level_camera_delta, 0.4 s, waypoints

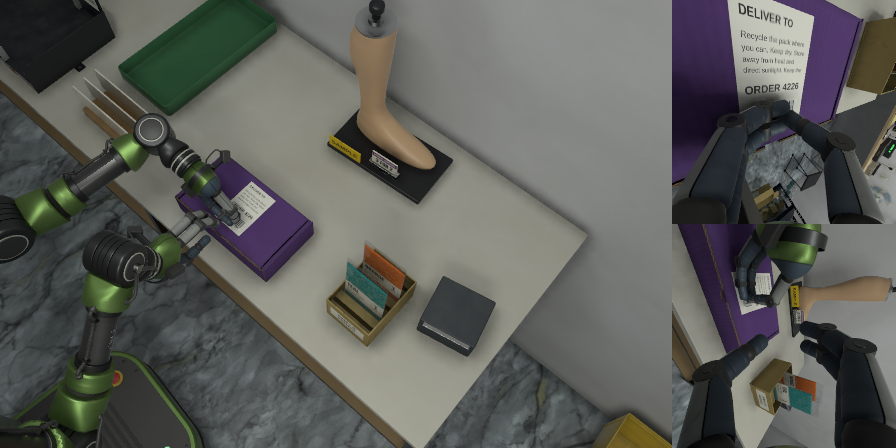R -254 1068 512, 54 48 69, 31 -88 36, 35, tips 0 -27 145, 12 25 147, -12 25 147. L -229 1188 602, 46 82 -34, 60 -57 -56, 0, tips 0 6 143, 12 -2 144, -12 -2 143. Base. Camera 1267, 0 90 44, 100 0 0

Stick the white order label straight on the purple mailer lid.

R501499499500500500501t500501500i500501500m500500500 L501461499500500500501t500502501i500498501m500496502 B500500500
